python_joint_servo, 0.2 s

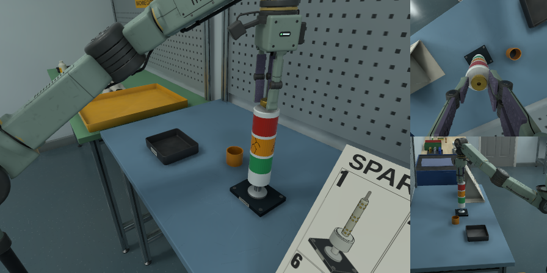R joints -23 120 79 53 70 115 156, 797 -76 267, 0 0 -100, 23 97 0, 35. Torso joints 602. Base. Camera 536 -465 429, 27 83 -49, 95 -32 -2
arm.servo_j([-0.410, 2.098, 1.383, 0.929, 1.225, 2.015, 2.728])
arm.gripper.move(0.035)
torso.move(0.602)
base.move(0.000, 0.000, 0.000)

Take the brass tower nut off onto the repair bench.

arm.servo_j([-0.412, 2.100, 1.390, 0.929, 1.220, 2.012, 2.862])
